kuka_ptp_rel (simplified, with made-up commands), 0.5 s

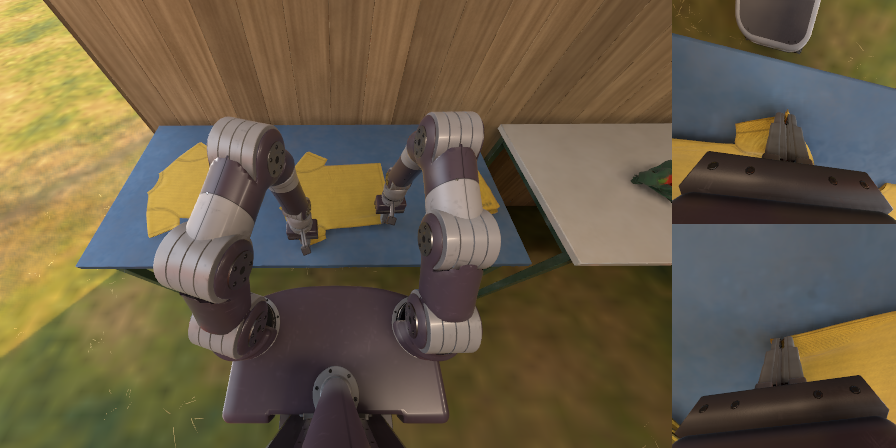R joints -1 40 16 102 0 21 -1, 445 -182 29, 0 0 -100, -4 100 0, 5. L joints -16 22 37 111 -1 10 20, 348 105 30, 1 0 -100, -4 100 0, 4. Torso joints 690. Base. Head 0 60. Camera 10 -1 749, 50 0 -87, 0 -100 0

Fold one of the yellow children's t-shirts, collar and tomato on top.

R: PTP_REL {A1 -0.22, A2 -5.21, A3 3.55, A4 7.92, A5 -0.08, A6 -6.24, A7 0.30}
R: GRIP(6.0)
L: PTP_REL {A1 -2.45, A2 -4.19, A3 3.28, A4 6.60, A5 -0.15, A6 -5.68, A7 2.60}
L: GRIP(5.5)
